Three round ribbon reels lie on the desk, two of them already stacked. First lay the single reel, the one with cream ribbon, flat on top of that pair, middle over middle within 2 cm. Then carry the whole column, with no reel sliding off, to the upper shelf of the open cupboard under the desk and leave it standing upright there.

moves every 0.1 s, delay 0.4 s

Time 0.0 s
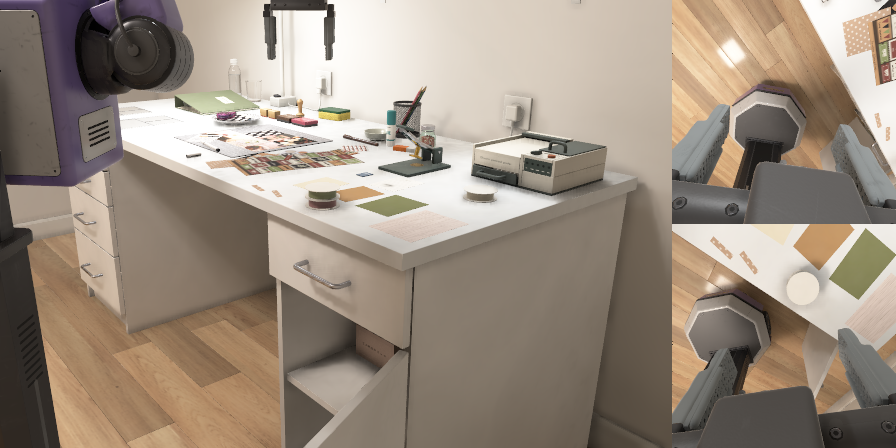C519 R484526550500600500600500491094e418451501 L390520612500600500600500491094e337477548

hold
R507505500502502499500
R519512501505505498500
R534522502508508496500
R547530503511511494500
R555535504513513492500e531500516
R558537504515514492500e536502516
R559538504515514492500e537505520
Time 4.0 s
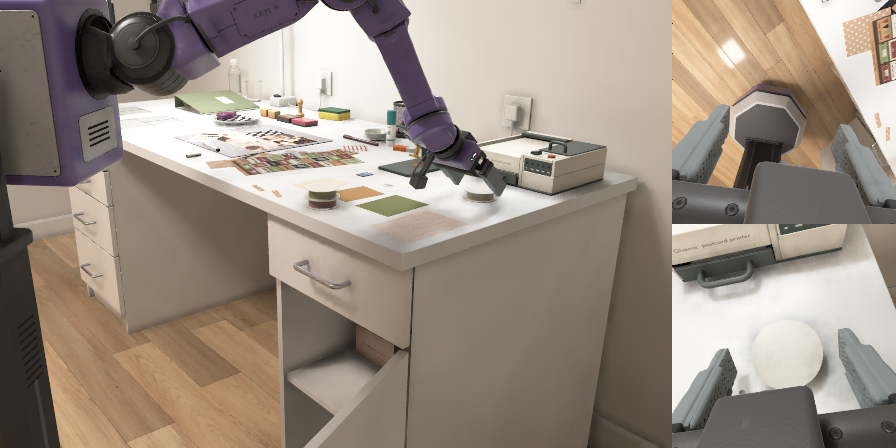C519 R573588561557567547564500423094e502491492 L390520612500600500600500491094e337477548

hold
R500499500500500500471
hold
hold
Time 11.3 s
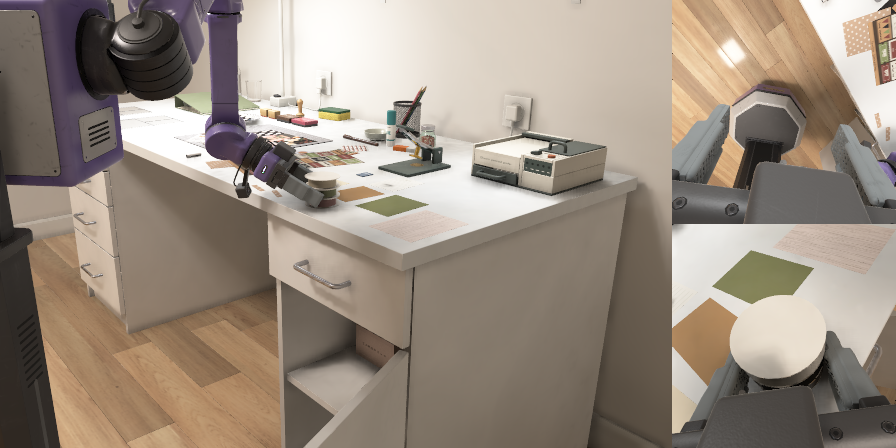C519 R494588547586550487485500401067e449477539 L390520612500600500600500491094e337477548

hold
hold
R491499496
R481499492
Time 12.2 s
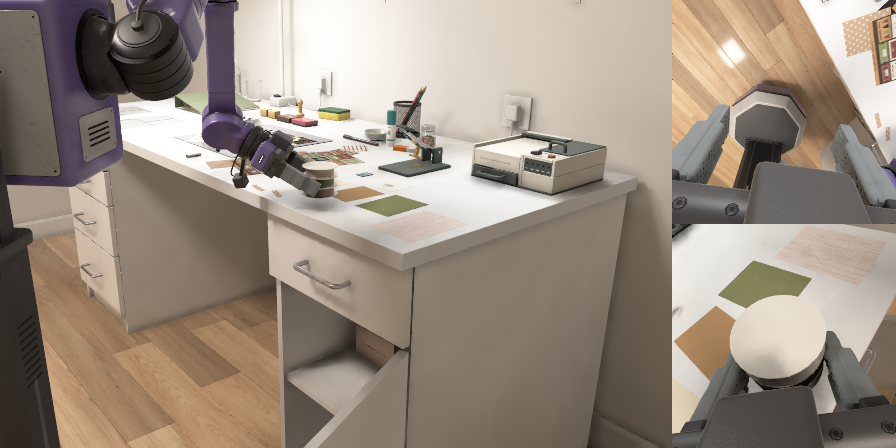C519 R491584545586550487485500401067e447474537 L390520612500600500600500491094e337477548

R450514474499499500500
R464528475499493500500
R480541476500486500500
R497553479500480501500
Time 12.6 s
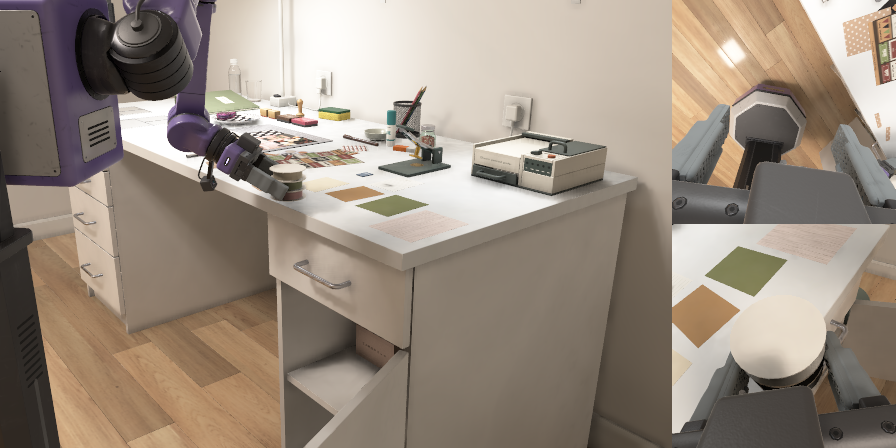C519 R474584539586550487485501401067e440475539 L390520612500600500600500491094e337477548

R507559480500478501500e476571527
R513562481499478501500e490583523
R514563481500479501500e501589517
R514563482500479501500e502589508
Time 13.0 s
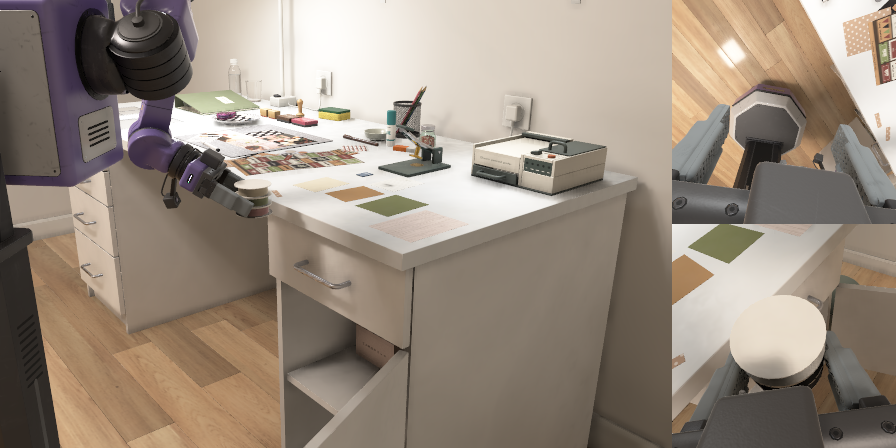C519 R462593531587549496495500400067e430488547 L390520612500600500600500491094e337477548

R514563481500479501500e500589498
R514563481500479501500e501587489
R514563481500479501500e504584481
R513563481500479500500e504580473
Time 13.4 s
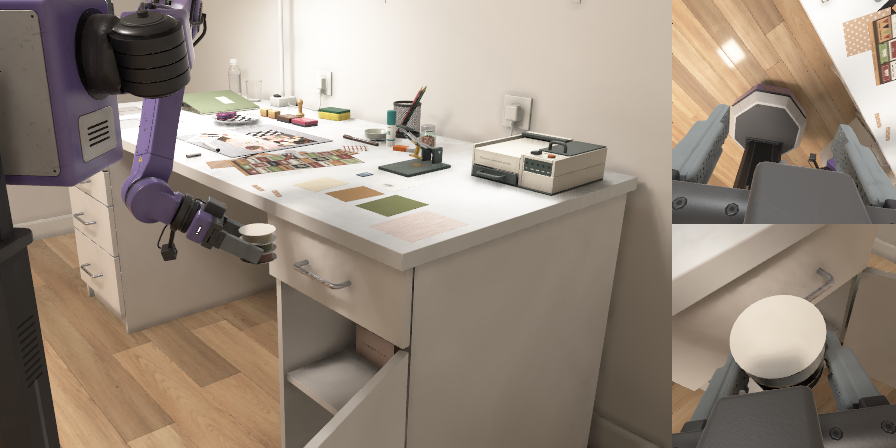C519 R466614525585549517520500402067e428517554 L390520612500600500600500491094e337478548

R513563481500479500500
R513563480500479500500
R512562480499479501500
R511558481499480501500
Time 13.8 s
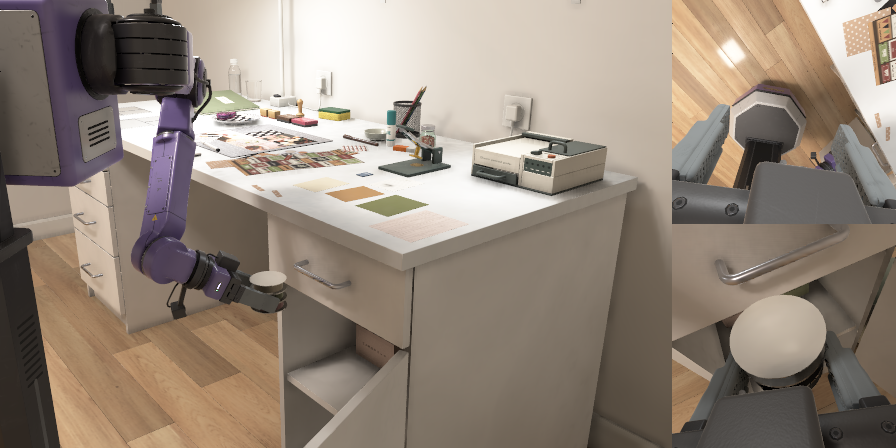C519 R471636518578550537543500410067e429546548 L390520612500600500600500491094e337477548

R510552483499482501500
R508540486499486501500
R505528490499491500500
R502516494500495500500
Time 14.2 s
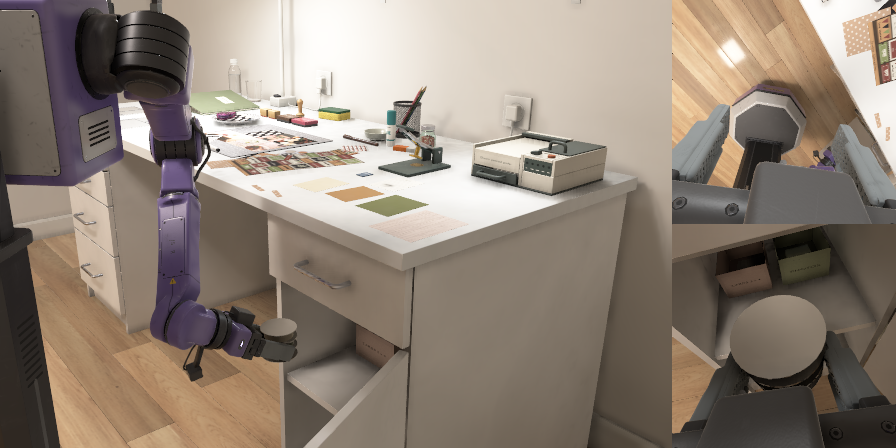C519 R476657512567549556564500423067e427569533 L390520612500600500600500491094e337477548

R501507497500498500500
hold
hold
hold
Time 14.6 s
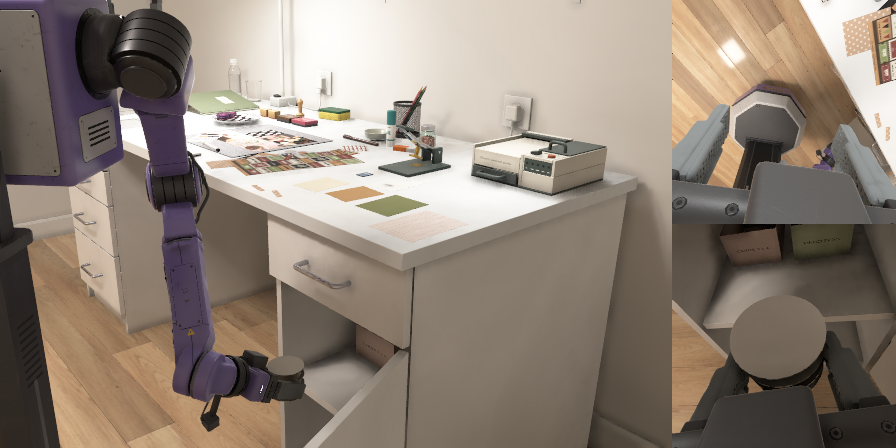C519 R478671508557550565575500434067e429579521 L390520612500600500600500491094e337477548

R500500500
R500505500e500505501 L500505500e500505500
R500513500e500513501 L500513500e500514500
R500523500e500522500 L500523500e499522500
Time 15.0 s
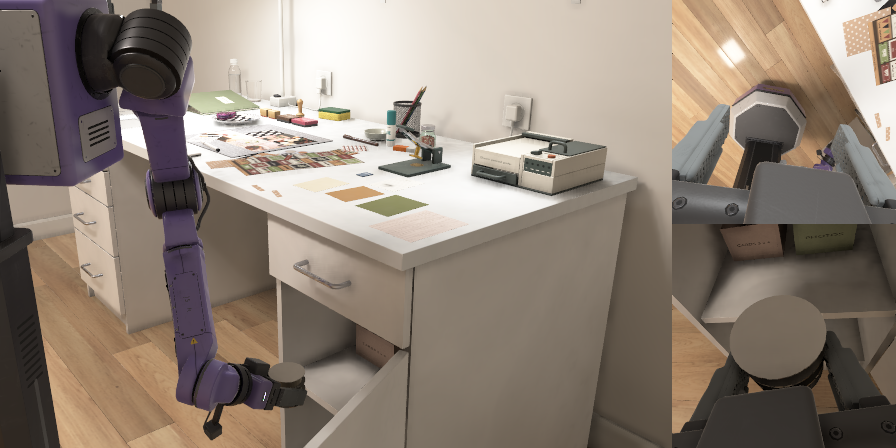C519 R479672507556550566576500435067e429579521 L390520612500600500600500491094e337477548

R500529500e501527498 L500530500e499525500
R500531500e502528497 L500532500e498525500
R500528500e501527498 L499528500e499525500
R500521500e498524503 L500521499e501526500
Re497515505 Le502519499
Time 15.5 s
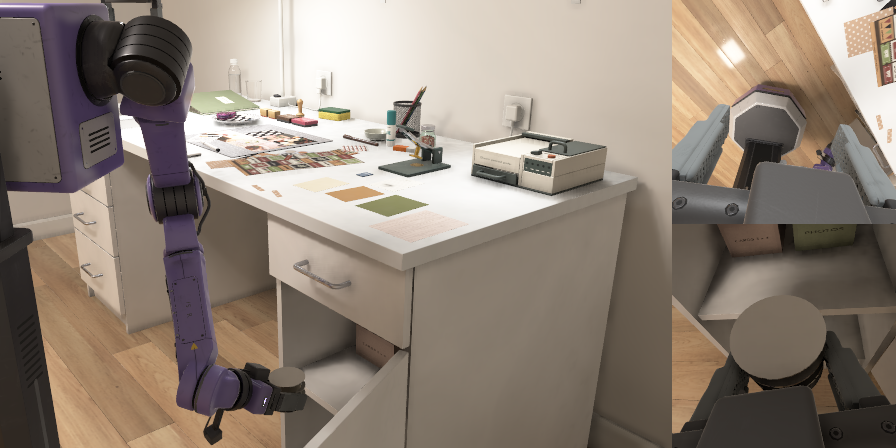C519 R479677507556550566576500435067e429585520 L390525612500600500600500491094e337483548

L500504500
hold
hold
hold
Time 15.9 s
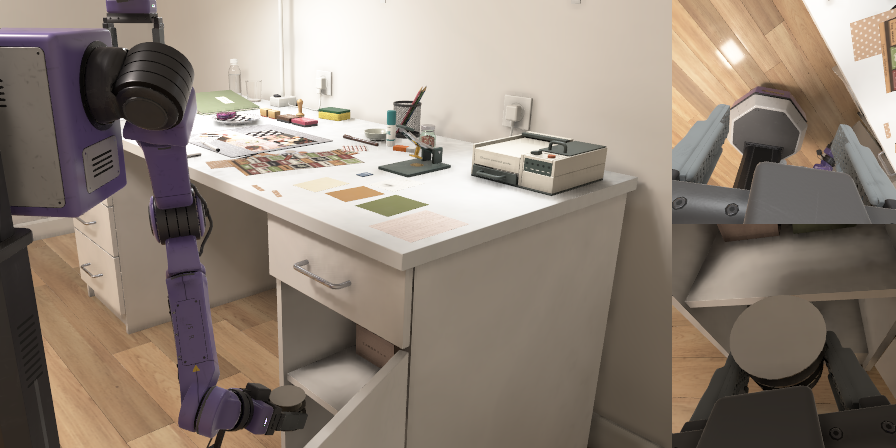C519 R479686507556550566576500435067e429593521 L390534612500600500600500491094e337491548

R507502507
R515503515
R526505527
R534507536
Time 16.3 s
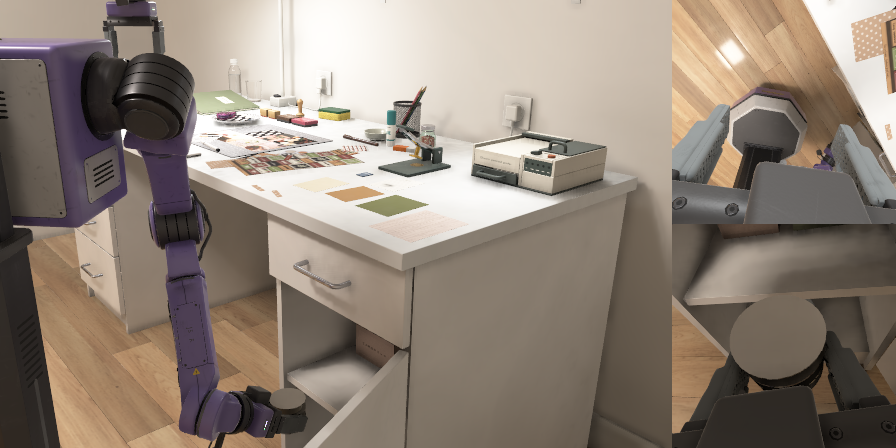C519 R479686507556550566576500435067e429594521 L390535612500600500600500491094e337492548

R541508542
R544509545
R545509546
R545509547
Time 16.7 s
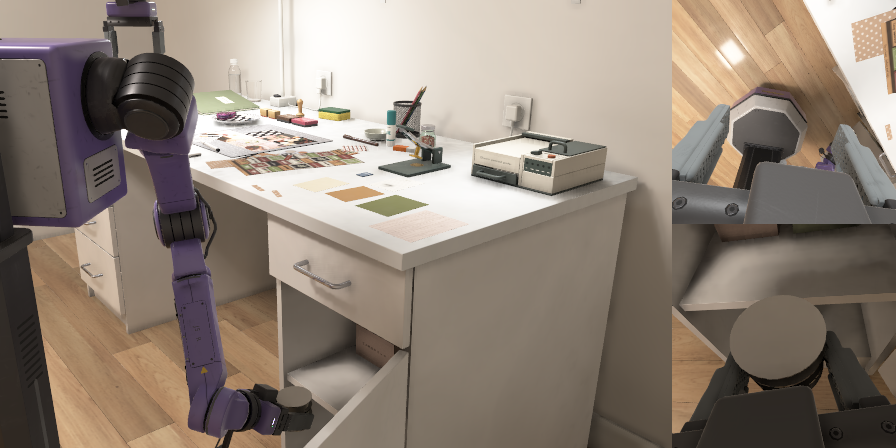C519 R484687513556550566576500435067e434592523 L390535612500600500600500491094e337492548

R545509546
R543509543
R535511536
R525513526
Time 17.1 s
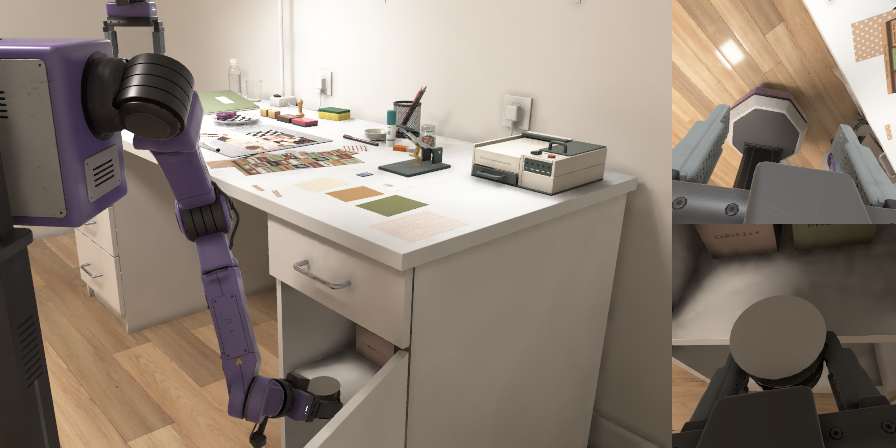C519 R499691528557549566576500435067e445590526 L390535612500600500600500491094e337492548

R514514514
R506513506
R501509501
hold
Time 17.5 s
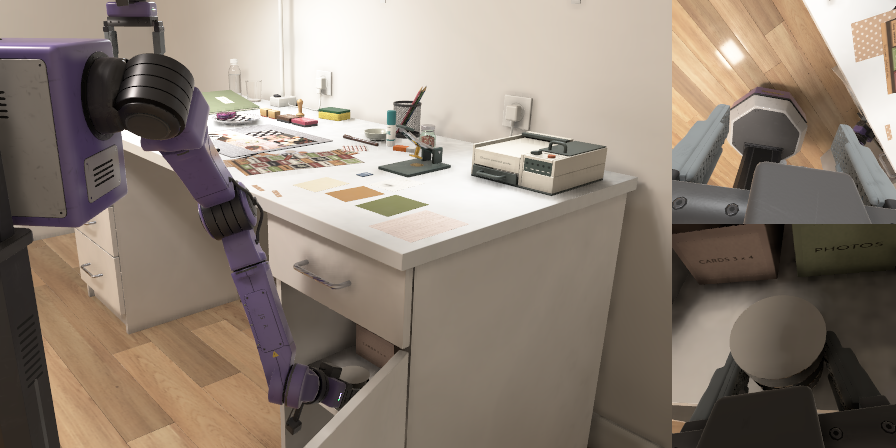C519 R513694542556550566576500435067e454590523 L390535612500600500600500491094e337492548

hold
hold
R500501499499500500527
hold
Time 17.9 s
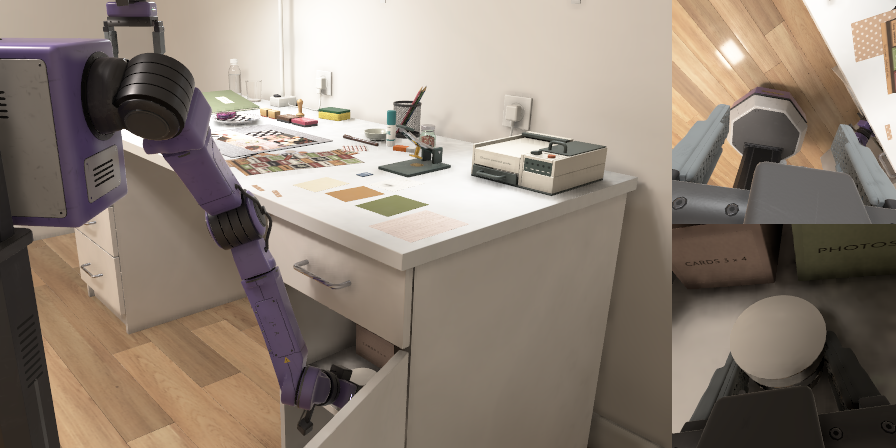C519 R515698545556549566576500435067e456592518 L390535612500600500600500491094e337492548

hold
R500500500
R498499499
R493498492
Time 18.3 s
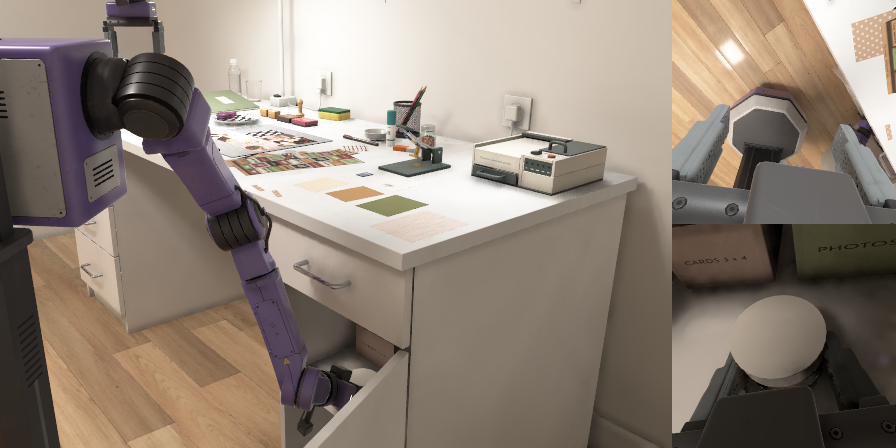C519 R515698544556550566576500435088e456592518 L390535612500600500600500491094e337492548

R486496484
R479493474
R473490468
R468487462
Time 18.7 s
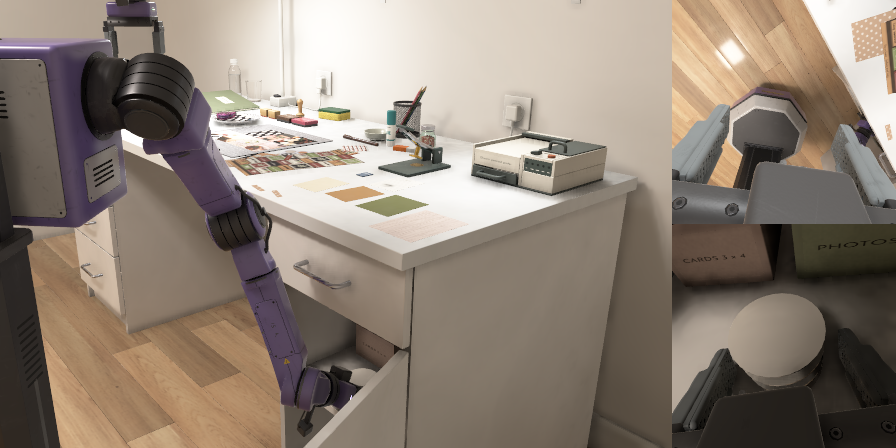C519 R515698544557550566576500435094e456592519 L390535612500600500600500491094e337492548

R464485458501500500500
R462484455
R463483456
R469485463
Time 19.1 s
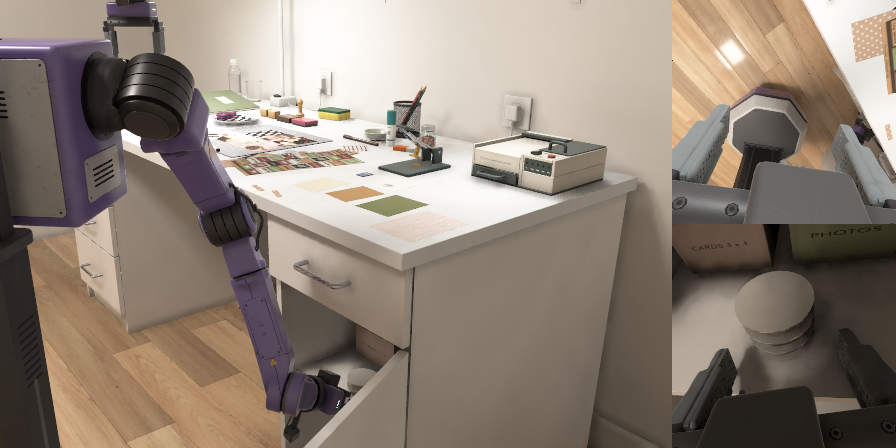C519 R507695534556550565576500435094e450591522 L390535612500600500600500491094e337492548

R477489473
R487494484
hold
hold
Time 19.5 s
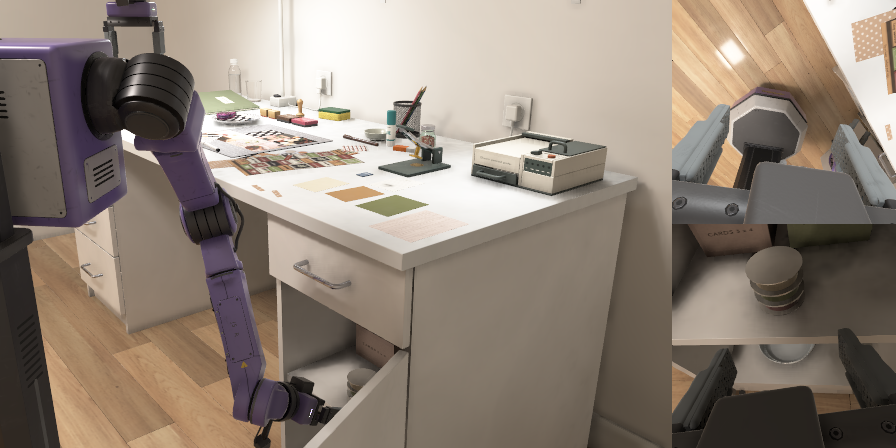C519 R496690521556550566576500435094e443592524 L390535612500600500600500491094e337492548

hold
hold
hold
hold
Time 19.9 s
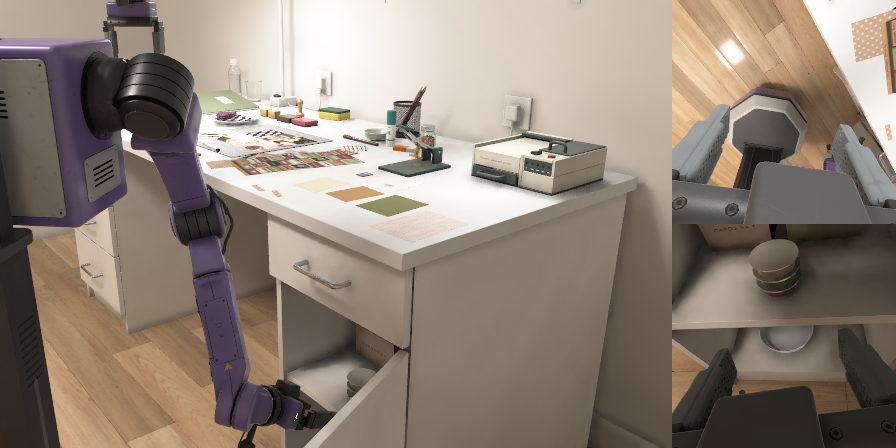C519 R491688516556550566576500435094e438592523 L390535612500600500600500491094e337492548

hold
hold
hold
hold
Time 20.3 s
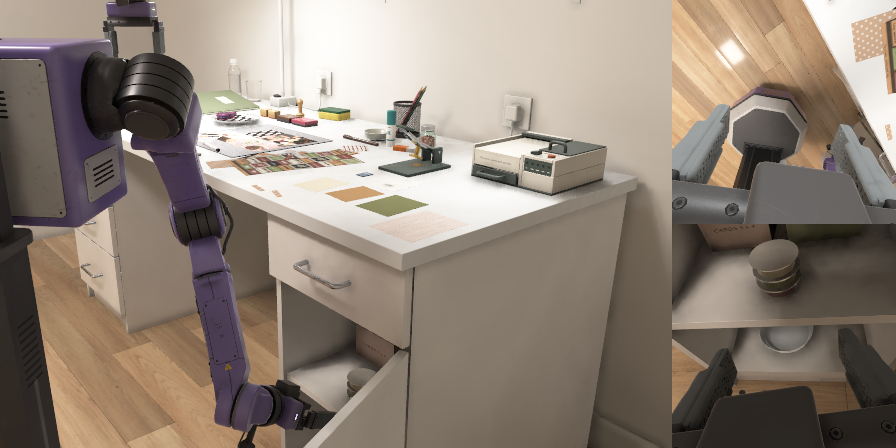C519 R491688516556550566576500435094e438592523 L390535612500600500600500491094e337492548

hold
hold
hold
